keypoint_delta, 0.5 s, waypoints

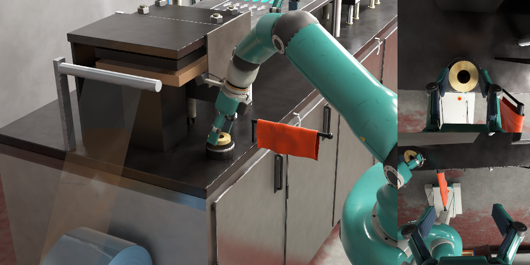R 204 482 1655, 0 100 0, 51 0 86, 96. L 26 725 1515, -30 94 17, 50 0 86, 53. Camera 783, -2 43 90, 100 4 0

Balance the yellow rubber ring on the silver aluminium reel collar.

R500500500 L501509500495501492503501507
